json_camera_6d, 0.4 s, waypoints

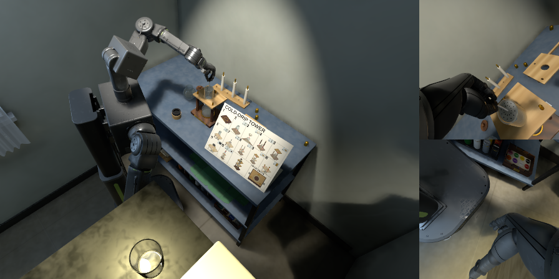R -352 581 1456, -63 61 48, 69 16 71, 81, tips 13 -10 103, 18 89 104, 3 90 105, -11 90 102, -24 88 86. L -1 -341 1397, -3 61 79, -80 46 -39, 6, tips 13 -29 105, 21 -47 106, 5 -48 105, -9 -36 47, -18 -35 42. Base. Camera 1952, 4 -63 -78
{"right": {"position": [-0.352, 0.581, 1.456], "rotation": [-0.355, -0.776, 0.521, 0.687, 0.160, 0.708], "gripper": 0.081, "thumb": [0.013, -0.010, 0.103], "index": [0.018, 0.089, 0.104], "middle": [0.003, 0.090, 0.105], "ring": [-0.011, 0.090, 0.102], "little": [-0.024, 0.088, 0.086]}, "left": {"position": [-0.001, -0.341, 1.397], "rotation": [0.598, 0.645, -0.476, -0.801, 0.456, -0.388], "gripper": 0.006, "thumb": [0.013, -0.029, 0.105], "index": [0.021, -0.047, 0.106], "middle": [0.005, -0.048, 0.105], "ring": [-0.009, -0.036, 0.047], "little": [-0.018, -0.035, 0.042]}, "base": [0.000, 0.000, 0.000]}

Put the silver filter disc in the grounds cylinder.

{"right": {"position": [-0.352, 0.581, 1.456], "rotation": [-0.356, -0.776, 0.521, 0.688, 0.160, 0.708], "gripper": 0.081, "thumb": [0.013, -0.010, 0.103], "index": [0.018, 0.089, 0.104], "middle": [0.003, 0.090, 0.105], "ring": [-0.011, 0.090, 0.102], "little": [-0.024, 0.088, 0.086]}, "left": {"position": [-0.002, -0.324, 1.419], "rotation": [0.598, 0.645, -0.476, -0.801, 0.456, -0.388], "gripper": 0.000, "thumb": [0.015, -0.043, 0.101], "index": [0.019, -0.040, 0.103], "middle": [0.005, -0.043, 0.103], "ring": [-0.009, -0.035, 0.047], "little": [-0.018, -0.035, 0.042]}, "base": [0.000, 0.000, 0.000]}
